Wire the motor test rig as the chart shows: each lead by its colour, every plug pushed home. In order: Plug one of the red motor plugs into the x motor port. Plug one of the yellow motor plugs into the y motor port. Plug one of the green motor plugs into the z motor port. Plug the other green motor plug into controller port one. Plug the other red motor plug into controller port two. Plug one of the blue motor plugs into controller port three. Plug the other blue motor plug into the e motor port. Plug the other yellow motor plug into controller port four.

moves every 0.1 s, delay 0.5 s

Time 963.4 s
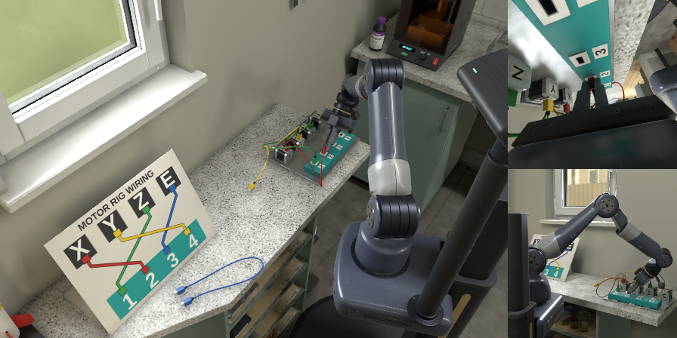C545 R558776560461577449580500440011e583678524

R500497499
R500497500
R502495502
R504491505
R508480511
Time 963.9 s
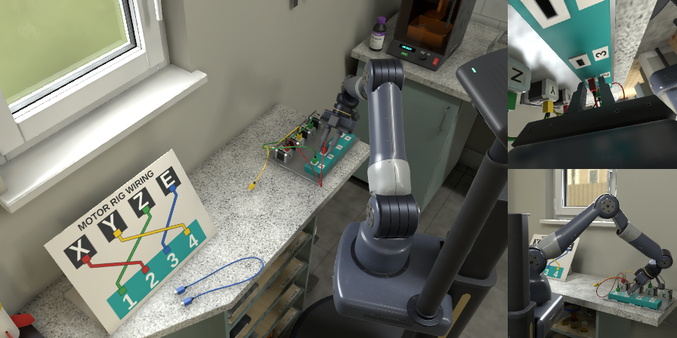C545 R558777560461576449580500440028e583678524

R513469518
R519459525
R519455526500500501500
R502456511502493505500
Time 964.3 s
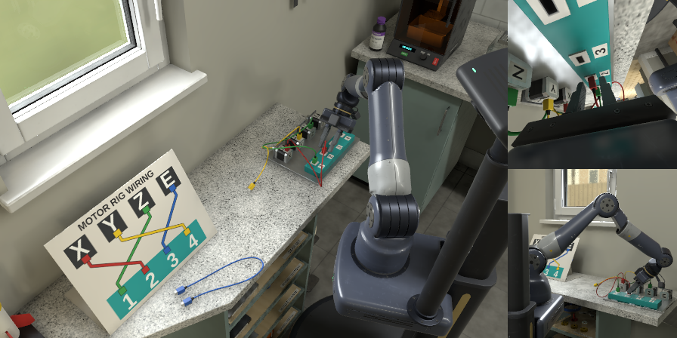C545 R558775560462577449580500440028e583678524

R480461491506485511500
R462471475508480515500
R455483466509479516500
R451491461510478516500
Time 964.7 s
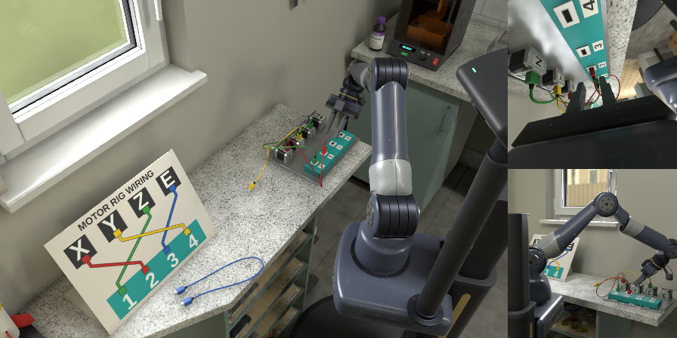C545 R564763568462577449580500440028e586677523

R452494460510479516500
R452496459510480516500
R454498458510481516500
R454499456510482516500
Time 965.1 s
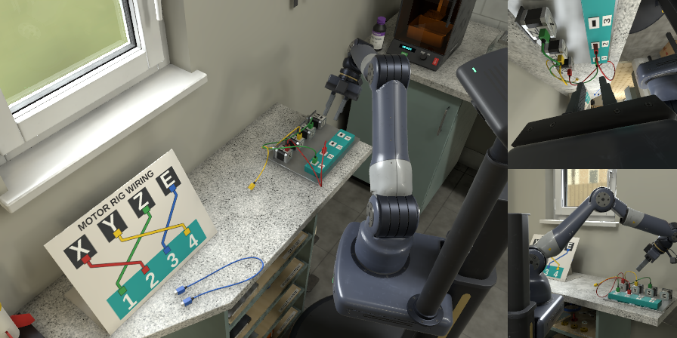C545 R558746566460575448588516456028e583671518

R456500456510482515500
R456501455511482515500
R457503455511483515500
R458504454511483516500
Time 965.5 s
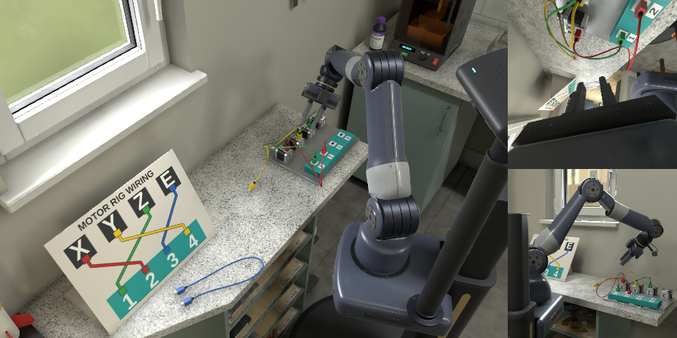C545 R539744552460574446591539485028e575662507

R459505454512484516500
R460506453512484515500
R461508452512484515500
R462510452512484516500
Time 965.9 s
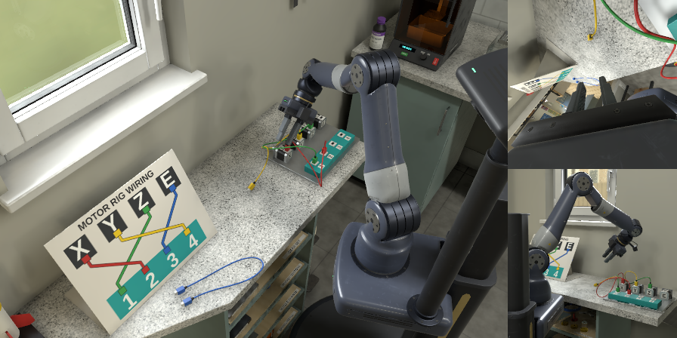C545 R517744531457573446577560521028e568656496

R463511451513484516500
R464511452513485516500
R465511451513485516500
R466512450514485516500
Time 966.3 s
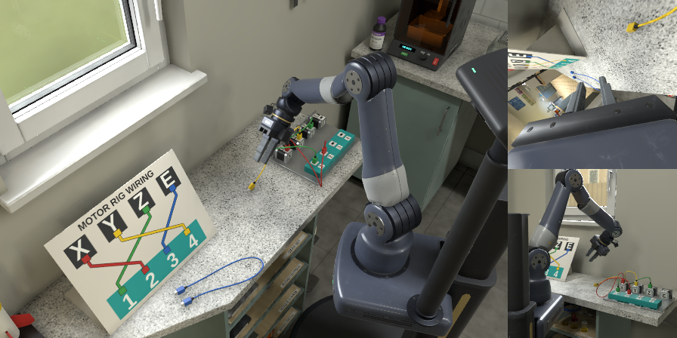C545 R499746511454572448553569549028e563652486

R467512449515485516500
R469512449515485516500
R470513449515484516500
R471513448516484516500
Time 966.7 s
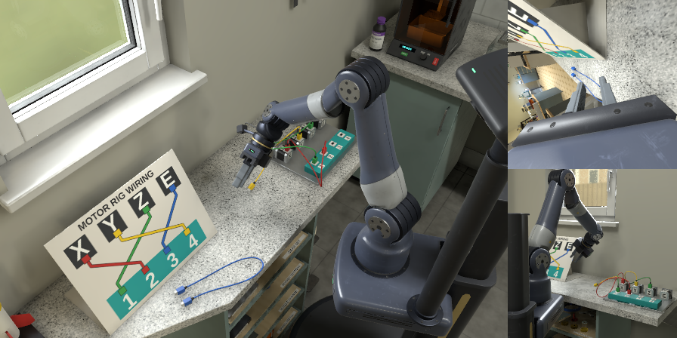C545 R482751490450570450522567571028e557651478

R472513448517485516500
R473514448518485516500
R474516449518485515500
R479518456516487513500
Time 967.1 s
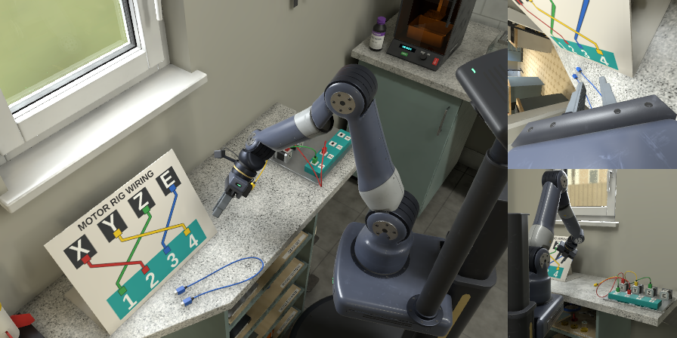C545 R468756468444568453490551585028e549652470

R485519466512490510500
R492516482
R498509496
R501504502
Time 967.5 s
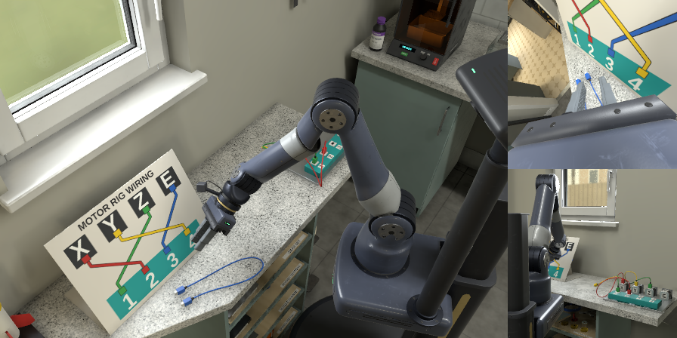C545 R455762445439566456460522589028e540655461

R501502502
R501501501
hold
hold
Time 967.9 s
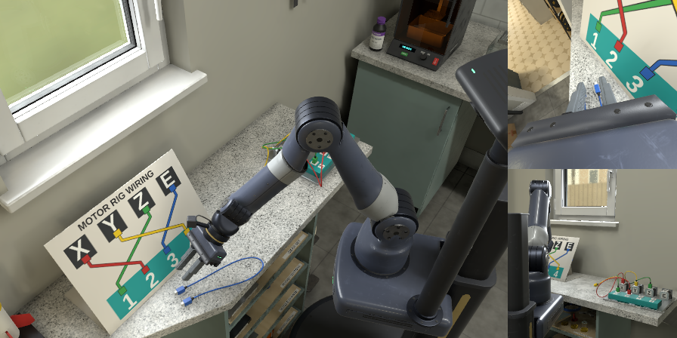C545 R448769430436565459446500584028e531660453

hold
hold
hold
hold
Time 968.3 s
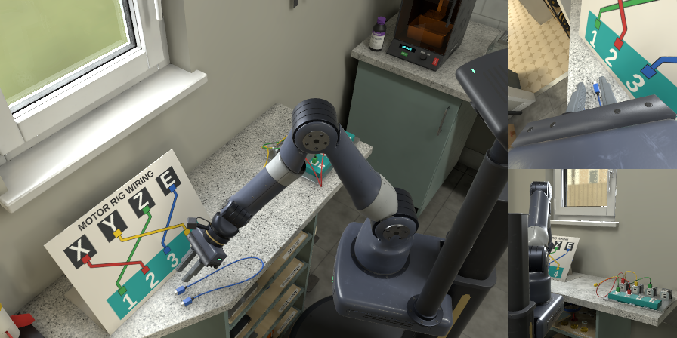C545 R448771430436564459446500584028e530661453

hold
hold
R501499502
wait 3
R501504500
R501509499
R500515499
R499520498
R498523498500499500500
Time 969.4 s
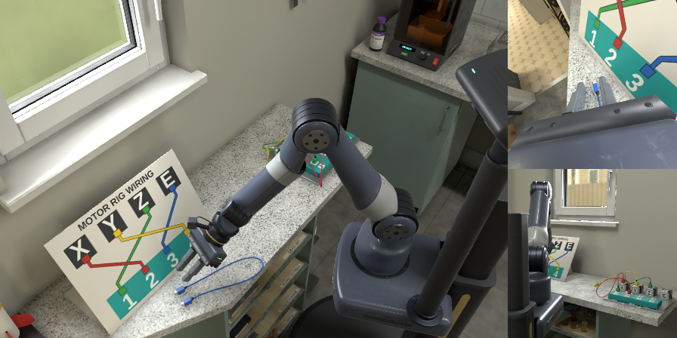C545 R448771431436564459446500584028e530661453

R498522498
R498517499
R499510499
R500505499
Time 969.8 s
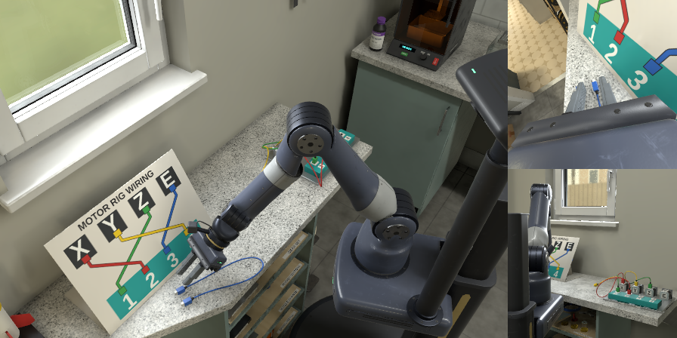C545 R448776430436564459446500584028e527663453

R500503499
hold
hold
hold
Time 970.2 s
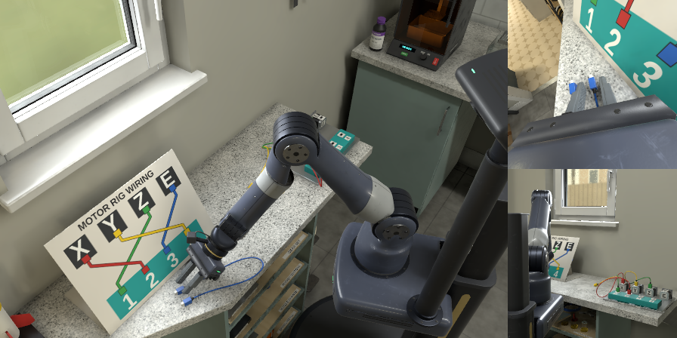C545 R446785429436564458446500584028e520670453

hold
hold
hold
hold
R501499501500500500472
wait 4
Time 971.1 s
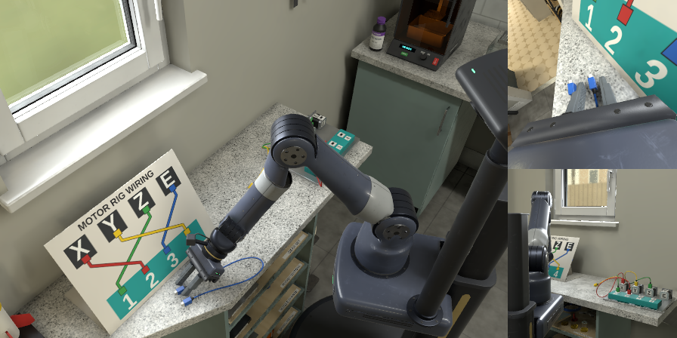C545 R446786429436564458446500584028e519671453

hold
R501498500
R501495500
R501487501
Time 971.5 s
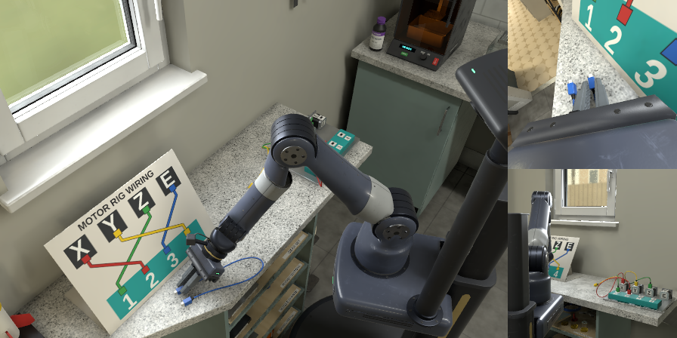C545 R446786429436565458446500584012e519671453

R502477502
R508470512495503497500
R519469528486507492500
R528470541480510488500
R533474546478511485500
R534478547479511484500
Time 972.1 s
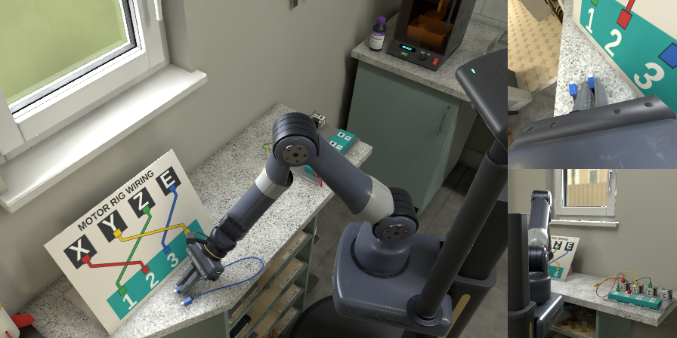C545 R446784429436564458446500584011e520670453

R535480548479511483500
R536481547480511483500
R535481547481511483500
R535481547481511484500
